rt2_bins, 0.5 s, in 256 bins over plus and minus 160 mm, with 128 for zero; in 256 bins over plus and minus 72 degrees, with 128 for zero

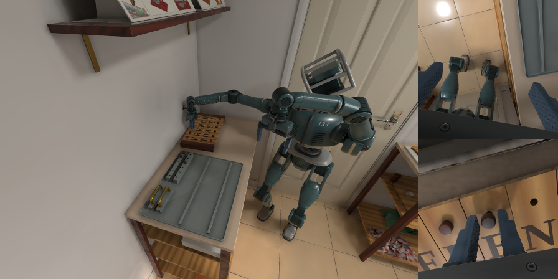R 323 -728 62, 1 -1 -100, -90 -43 0, 25. L 480 -34 359, 0 0 -100, 0 -100 0, 110. Base. Camera 1099 212 854, -57 -56 -60, -70 72 -1

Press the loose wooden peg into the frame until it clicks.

0 129 128 138 128 128 128 197 128 128 128 128 128 128 0 128 128 128
